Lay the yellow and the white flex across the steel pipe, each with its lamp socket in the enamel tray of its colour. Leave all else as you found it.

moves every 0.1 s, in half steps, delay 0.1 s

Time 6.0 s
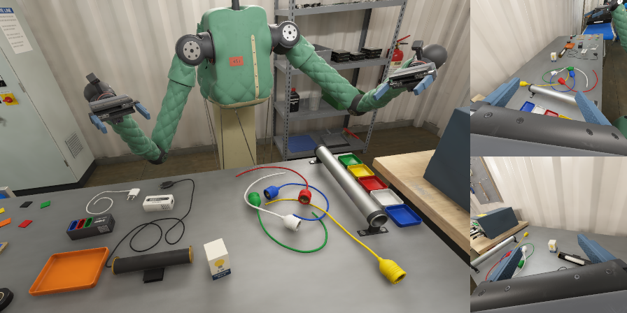C532 R419558397566518427427497432110e381650509 L615563427425533443455538581110e656623558

R498454504e502456494 L499454502e497458492
R498454504e502456494 L498452504e499456493
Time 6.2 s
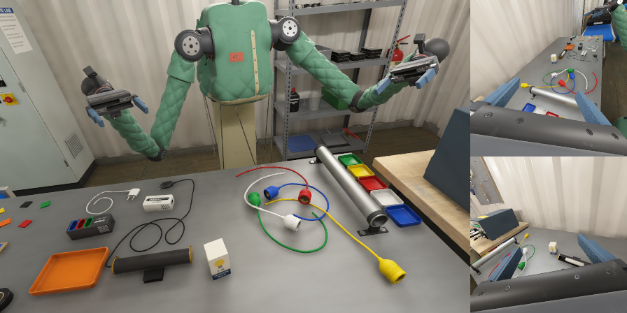C532 R419553397566518427427497432110e380646509 L615559427425533443455538581110e656618558

R499452502e500456494 L498452504e499456493
R499456502e502458496 L499458502e498460495
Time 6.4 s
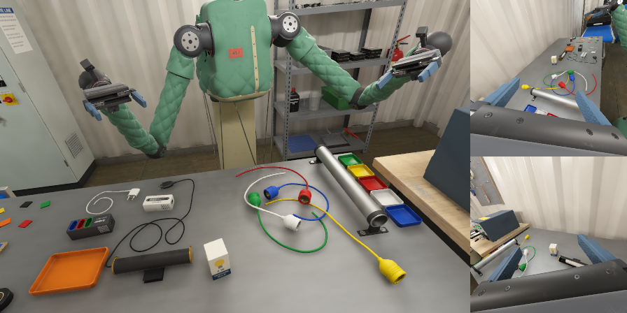C532 R419548397566518427427497432110e381641509 L615554427425533443455538581110e656613558

R499458502e503458497 L499458502e496460494
R501456503e502456496 L499454502e499458493
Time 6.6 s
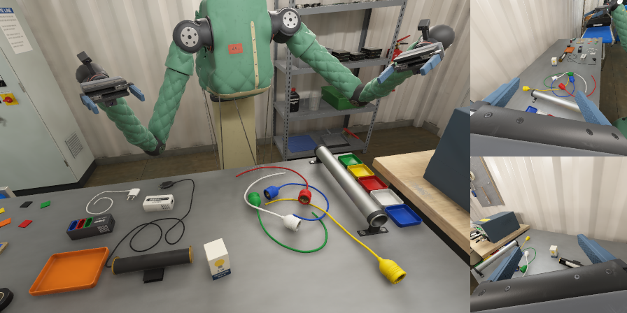C532 R419544397566518427427497432110e380637509 L615550427425533443455538581110e656609558

R500454504e500456494 L498454504e499458493
R498454504e500458494 L499454502e499458493
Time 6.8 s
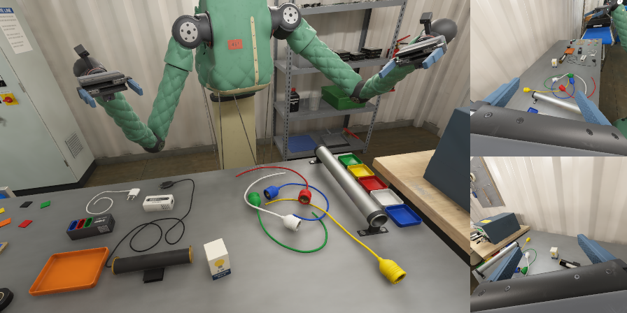C532 R419539397566518427427497432110e381632509 L615545427425533443455538581110e656605558

R498456504e502458496 L501456503e497458492
R499458502e503458497 L501458503e496460494
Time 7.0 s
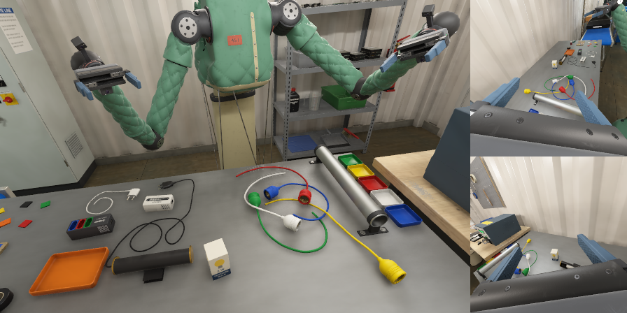C532 R419535397566518427427497432110e380628509 L615541427425533443455538581110e656600558

R499456502e503456497 L498456504e496458494
R499458502e504458500 L498458504e495458496
